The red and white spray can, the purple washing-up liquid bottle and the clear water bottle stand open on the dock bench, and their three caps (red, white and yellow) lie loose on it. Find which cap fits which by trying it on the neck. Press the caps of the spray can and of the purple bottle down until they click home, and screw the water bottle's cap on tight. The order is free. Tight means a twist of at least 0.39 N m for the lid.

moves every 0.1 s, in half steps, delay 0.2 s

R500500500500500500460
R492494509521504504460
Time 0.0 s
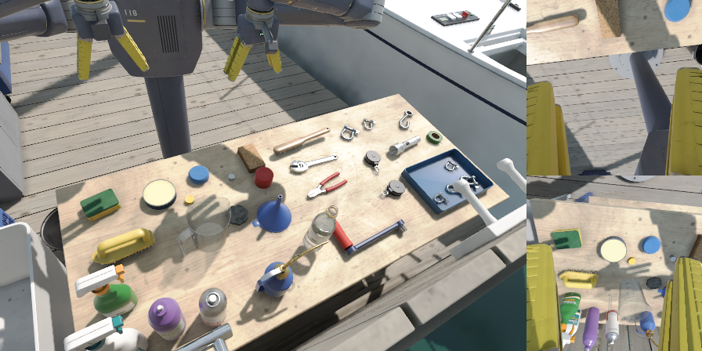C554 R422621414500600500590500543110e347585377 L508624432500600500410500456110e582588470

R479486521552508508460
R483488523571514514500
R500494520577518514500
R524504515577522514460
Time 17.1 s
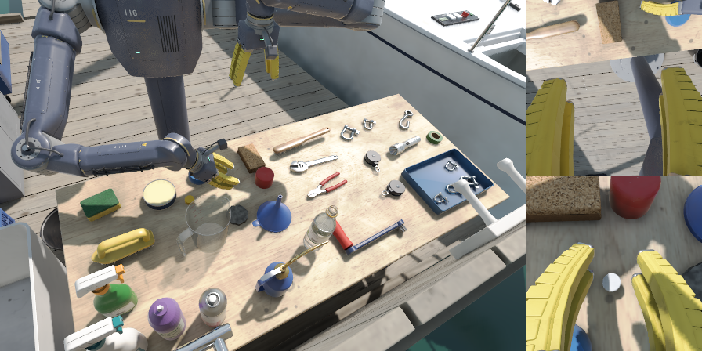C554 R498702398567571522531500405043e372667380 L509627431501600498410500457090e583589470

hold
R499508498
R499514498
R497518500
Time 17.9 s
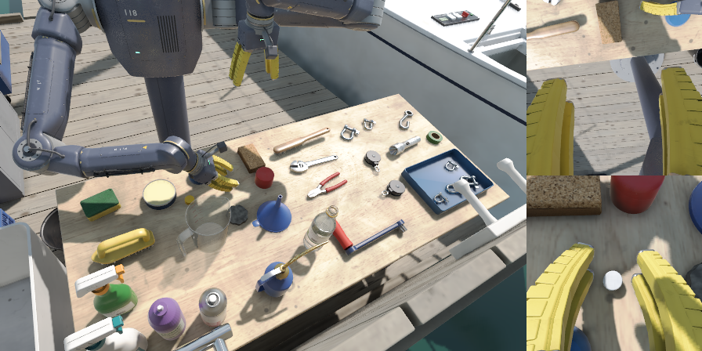C554 R497705398567571522531500405043e372669381 L509627431501600498410500457090e583589470

R500500500500500500460
R500500500500500500460
R500500500500500500460
R500500500500500500460
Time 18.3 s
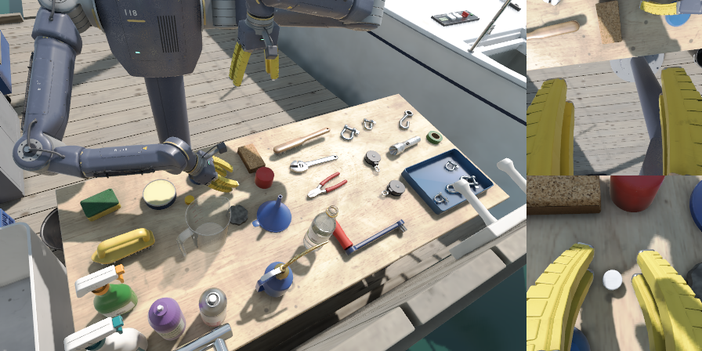C554 R497706398567571522531500405043e371669381 L509627431501600498410500457090e583589470

hold
hold
hold
hold
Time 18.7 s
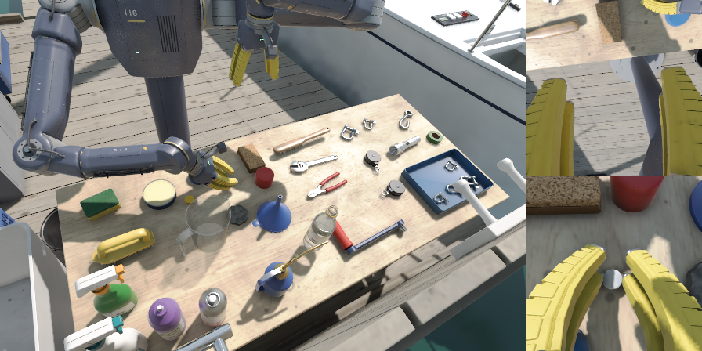C554 R497706398567571522531500405019e371669381 L509627431501600498410500457090e583589470

R503480500
R503452500
R500418497
R496396495500502500500e503446478
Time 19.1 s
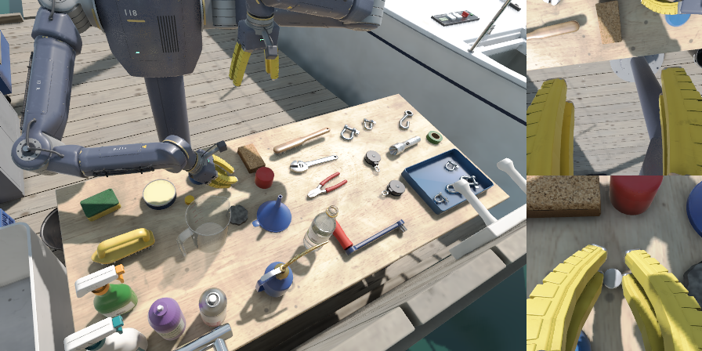C554 R498701398567571522531500405017e372666380 L509627431501600498410500457090e583589470

R491388479500508500500
R486394463500516500500
R476410440500524500500
R469426420500532500500 L502506496
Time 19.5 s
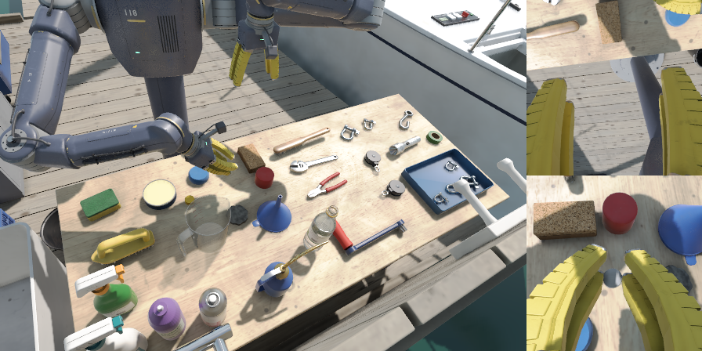C554 R496678394569571517525500403017e371653375 L509627431501600498410500457090e583589470

R464446404500538500500 L511542479492506496500
R461462396500542500500 L524582462484512492500
R460470392500544500500 L530600454481514492500
R457474392500544500500 L531600451480512493500
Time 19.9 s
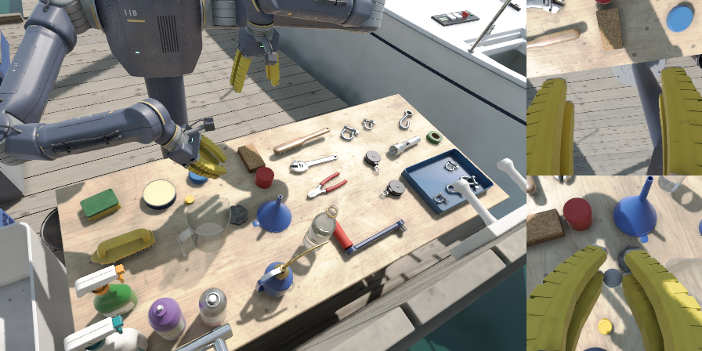C554 R489666377571571501502500400017e365645373 L511633428503600494408500460090e584591470

R458474393498544501500 L529600450478512494500
R458474393497544500500 L528600451478514494500
R457472392497544500500 L529602452480514493500
R457474392500544500500 L529600452478514494500
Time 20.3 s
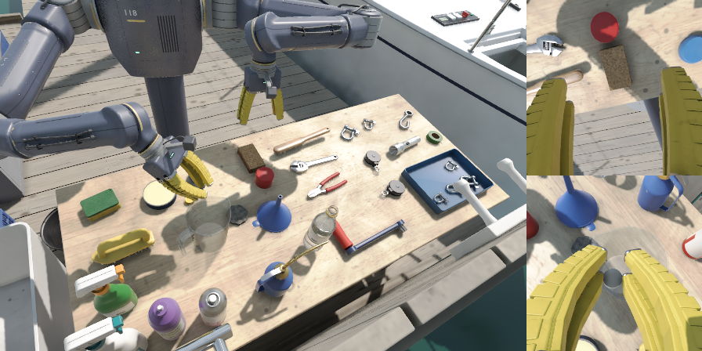C554 R480660353567571478469500405017e358641372 L517655417506598480405500469090e587604472

R457474392500546500500 L529600450476514495500
R458472393498546501500 L529600452479512496500
R457472392498544501500 L522596466485510497500
R458474393498544501500 L513586480489506499500
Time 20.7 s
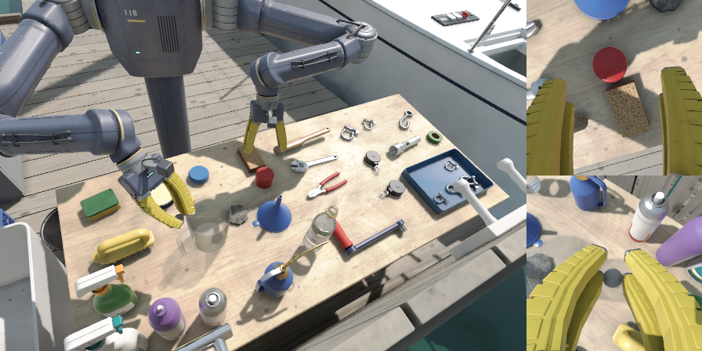C554 R470653326555571455436501423017e356633371 L524680405508593463402500480090e590620477

R458474396498544501500 L505550491
R460474402498542501500e526452495 L503518498
R475484438498526501500e518460497
R493494480e506482498
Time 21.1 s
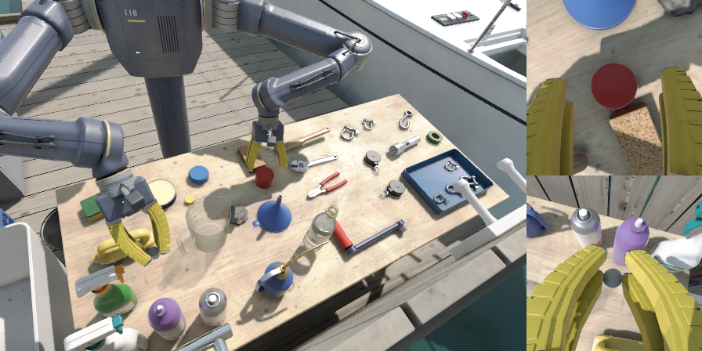C554 R461647303538571440415501447017e361625370 L526692403507591459401500483090e590627479

R500502500
R500502500500500500500
R504502495 L500504500
R518504471 L500528500
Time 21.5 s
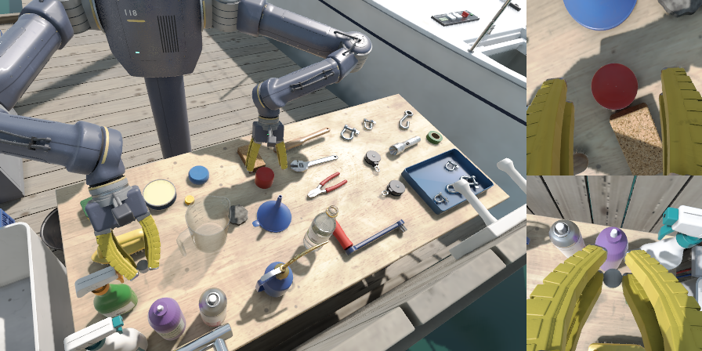C554 R460646301535571438413500451017e362623370 L526692403507591459401500483090e590627479

R531506446 L503554500
R540508434 L504556499
R538508435 L501544502
R527520454 L498532501
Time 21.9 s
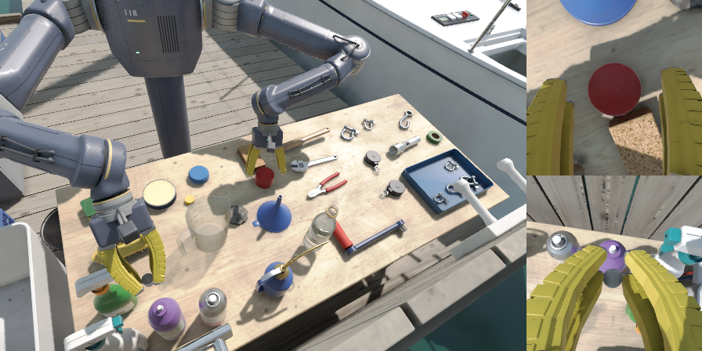C554 R466648291535571439413500450017e372623370 L527701403507591459401500483090e590631479

R516534475 L500524500498502501460
R504534489 L500512500500502500460
R500526497 L500502500500500500460
R502520499 L500500500500500500460
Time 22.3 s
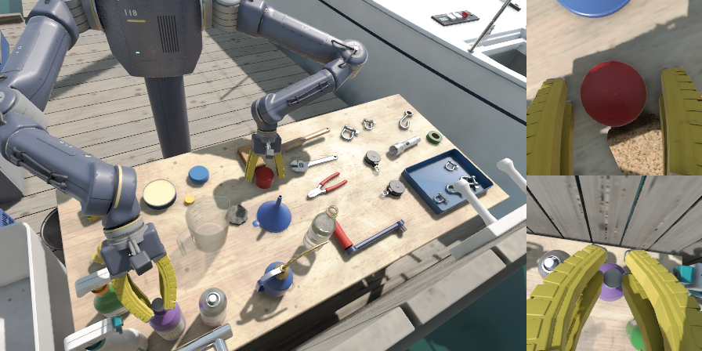C554 R469653284535571439413500451017e380625370 L527706403507591459401500484090e589634479

R502520499 L500500500500500500460
R502520499 L500500500500500500460
R500526497 L499500498500500500490
R502528499 L500500500500500500490
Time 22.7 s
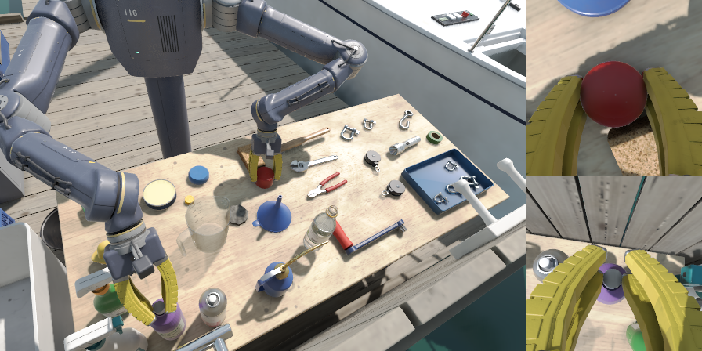C554 R470656284535570438413500450018e380627371 L527706403507591459401500483060e589634479

R502518499 L502502499500500500490
R500504500
R498492501
R498492501
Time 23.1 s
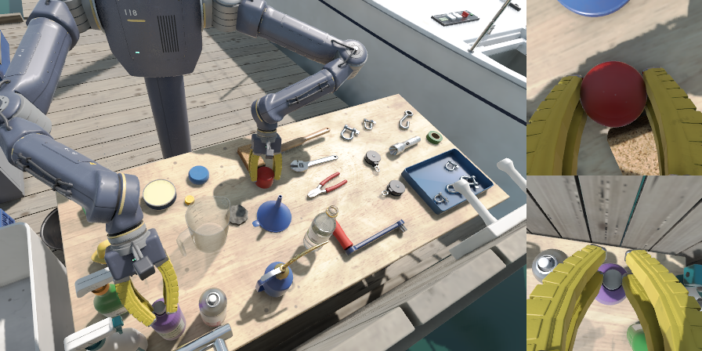C554 R470656284535570438413500450018e380628371 L527706403507591459401500484059e589634479

R498494501 L500500500
hold
hold
hold
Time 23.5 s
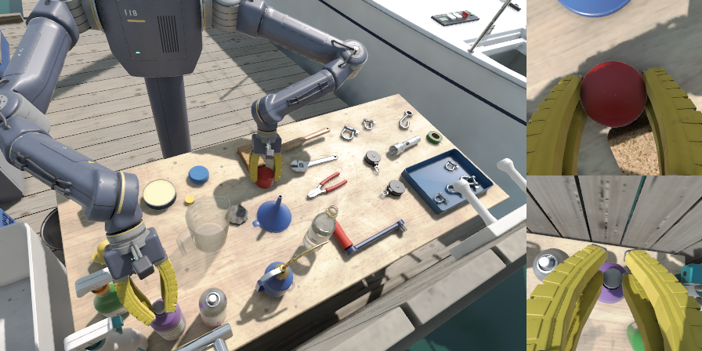C554 R470656284535571439413500451017e380627370 L527706403507591459401500483059e589634479

hold
hold
hold
hold
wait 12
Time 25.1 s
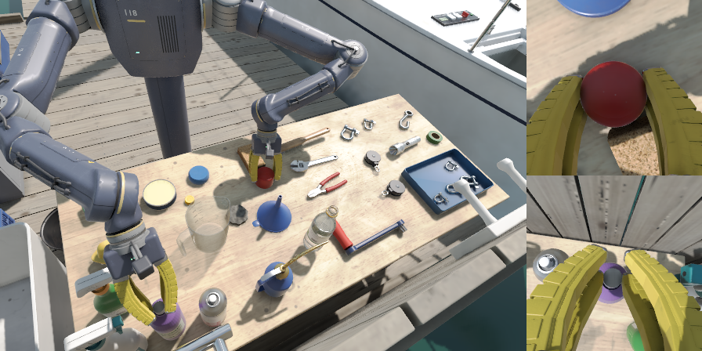C554 R470656284535571439413500451017e380627370 L527706403507591459401500484059e589634479

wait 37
R501500502
R501504502500500500519
hold
hold
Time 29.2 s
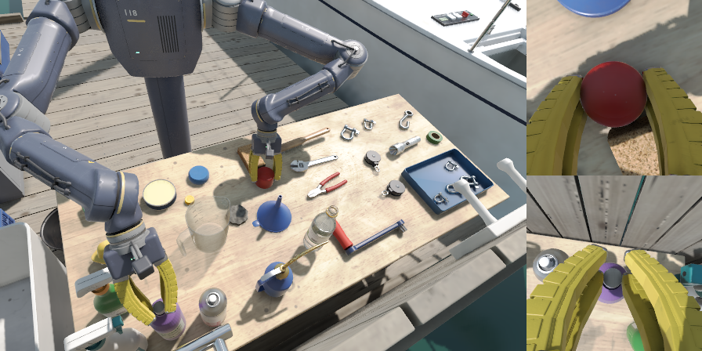C554 R470656284535571438413500451017e380627370 L527706403507591459401500484059e589634479

hold
hold
hold
hold
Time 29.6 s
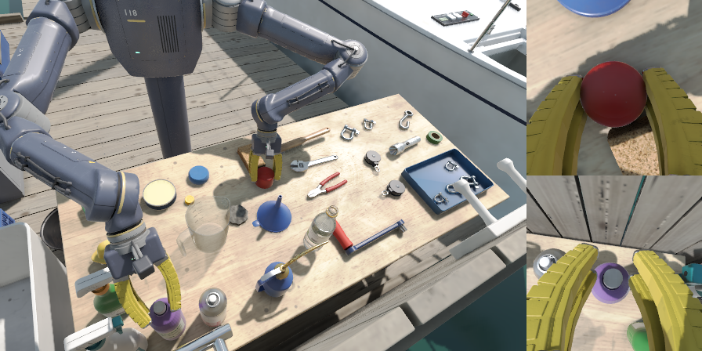C554 R470656284535571438413500451037e380627371 L527706403507591459401500483059e589634479

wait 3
R500498500
R500478500
R500450500 L500498500
R498414504 L500478500
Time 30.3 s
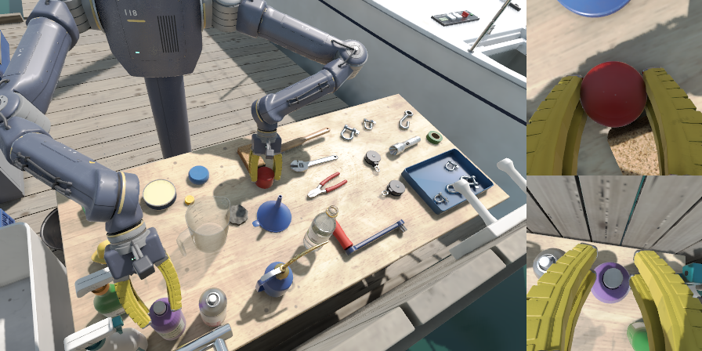C554 R470654284535571439413500451037e380626370 L527706403507591459401500484059e589634479

R493392513502496503515 L499450498
R473408544510486507500 L498416494
R456446574519476511500 L499390486500498500500
R444500591521470514500 L496386462
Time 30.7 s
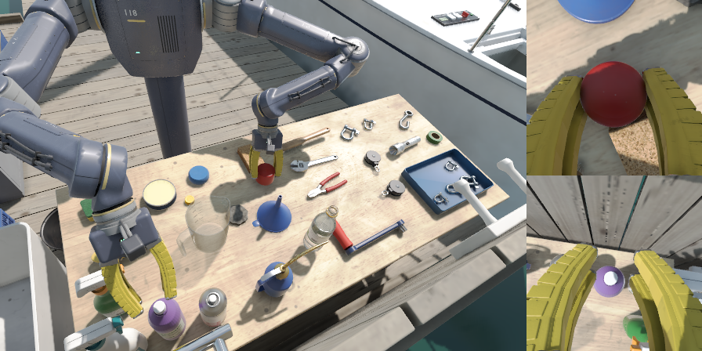C554 R467635288536573442415499447037e377613370 L527696402507591458401500483059e590629479

R443540600521468517500 L496398435502496499500
R445564603522468519500 L493416409502494499500
R448570603522468519500e434524506 L491432396500494500500
R461572606520466520500 L490444389500494500500
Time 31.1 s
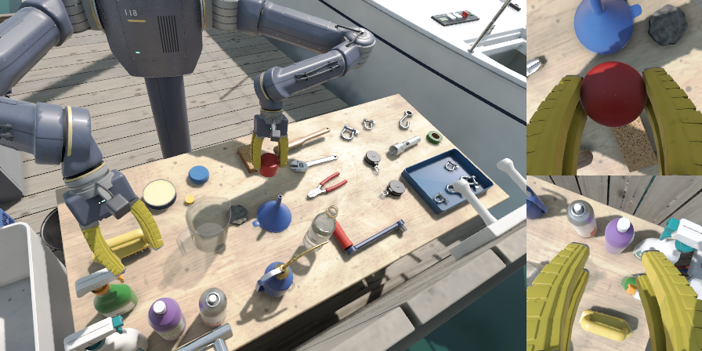C554 R455640309537584461429499429053e359612370 L526673389508591459402500481059e587618469

R473572606520466523500 L488450386500494500500
R487574608518468524500 L481454383499494498500
R501574610517468522500 L477460384497494500500
R516574609515468523500 L468466383497494500500
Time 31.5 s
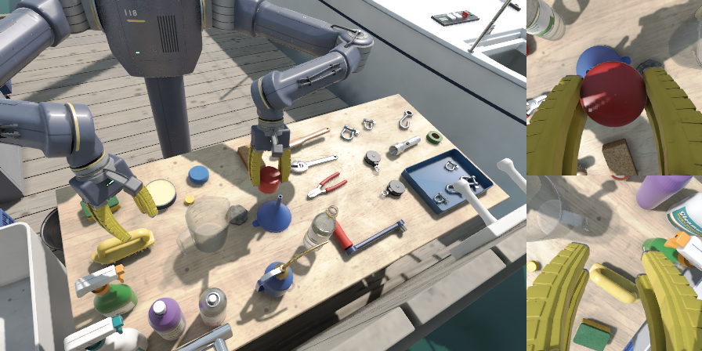C554 R449653329531593479446499416053e352615371 L524663368509591461403500477059e580613455

R529572606513470523500 L461474384499494498500
R542570604510472523500 L454482384499494498500
R547568600509472521500 L447490385496494498500
R552566597507472520500 L440498390496494498500
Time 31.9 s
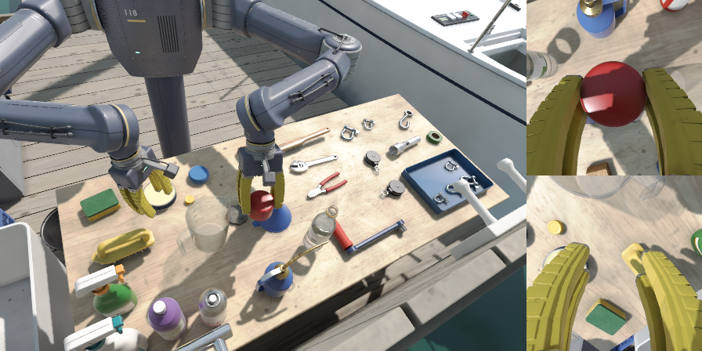C554 R454670355516599494469499405053e359617370 L515656339511592462404500472059e560607431

R549568593505474519500 L434504392499496498500e389510421
R540574575504480515500 L433508393499496498500e377516426
R527574552503486510500 L435510396
R512548526502494506500e528534504 L441518407496496498500
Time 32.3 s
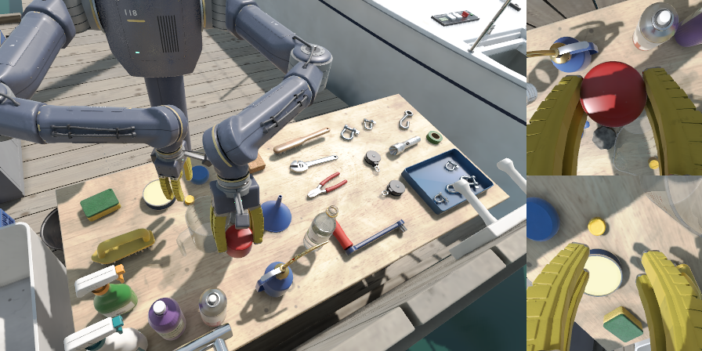C554 R463683373504600499486499401053e373620370 L503656318512592463405500469059e542607417

R503516508 L449526421
L468522449
hold
L503504498499498498500
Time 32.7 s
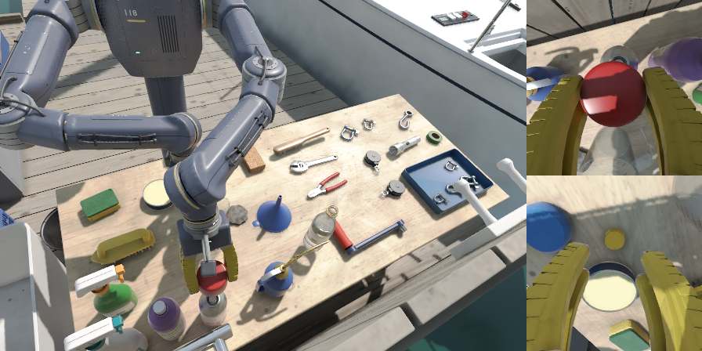C554 R466691378500600500490500400053e380626370 L491660299514592462406501467059e509611403

hold
L499504498500500500500
R501500502
R503502500
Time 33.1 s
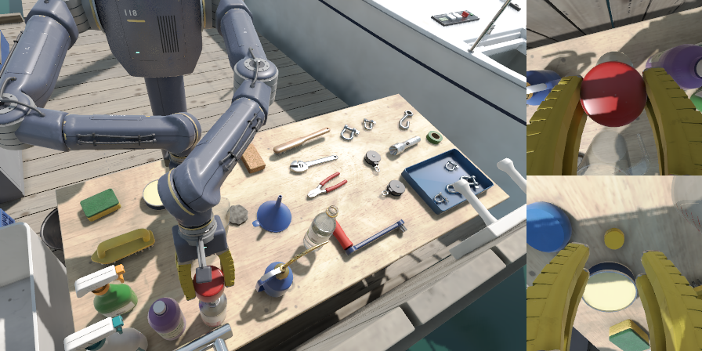C554 R466691378500600500490500400053e380626370 L491660298515591462406501466059e509611403

R500530500 L507522487
R499564498 L515546471501500502500
R500576497 L510558474
R500566500 L504552489
